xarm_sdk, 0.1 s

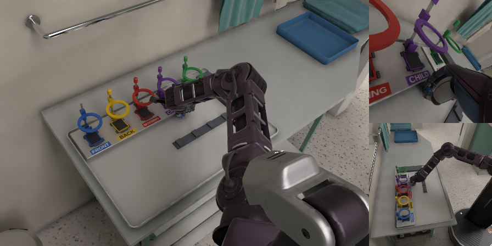R 239 -667 783, 0 0 -100, -26 -97 0, 5, tips 13 30 104, 20 48 105, 5 47 105, -9 34 53, -17 33 47. Base. Camera 185 149 1684, 3 -65 -76, -99 -12 7
arm.set_servo_cartesian([239.5, -667.3, 782.7, 180.0, 0.1, -14.8])
arm.set_gripper_position(56)
arm.move_thumb(13.4, 29.9, 103.7)
arm.move_index(20.1, 48.4, 105.1)
arm.move_middle(4.6, 47.3, 104.8)
arm.move_ring(-8.7, 33.6, 52.6)
arm.move_little(-17.4, 32.8, 47.5)
base.move(0.0, 0.0, 0.0)

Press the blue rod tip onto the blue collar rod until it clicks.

arm.set_gripper_position(0)
arm.move_thumb(14.9, 46.7, 97.2)
arm.move_index(17.7, 38.4, 101.1)
arm.move_middle(4.6, 38.9, 100.9)
arm.move_ring(-8.7, 33.6, 51.1)
arm.move_little(-16.6, 32.8, 46.2)
